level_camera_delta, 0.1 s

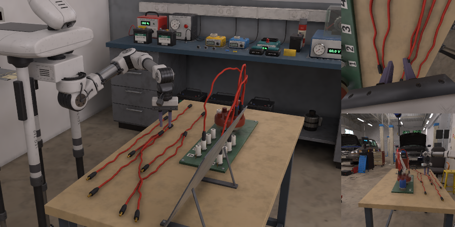R -22 666 1635, 1 100 4, -100 1 1, 26. Base. Camera 1566, 0 35 94, 100 0 0

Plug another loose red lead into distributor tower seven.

R491503510515515497500 B500500500
